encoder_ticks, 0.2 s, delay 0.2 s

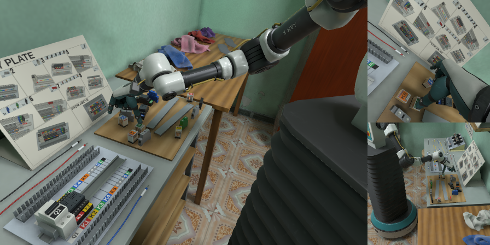R joints -16 47 95 14 -52 57, 372 -538 858, 1 -1 -100, 77 -63 2, 71, tips 15 -12 123, 15 105 124, 6 44 74, -10 40 66, -22 39 60. Torso joints 441. Base. Camera 455 145 1322, -34 -75 -57, -94 34 11
1867,2581,3127,2205,1453,2698,71,15,-12,123,15,105,124,6,44,74,-10,40,66,-22,39,60,441,0,0,2048

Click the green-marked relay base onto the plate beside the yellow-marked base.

1688,2785,3015,2343,1703,2786,71,15,-12,123,15,105,124,6,44,74,-10,40,66,-22,39,59,441,0,0,2048
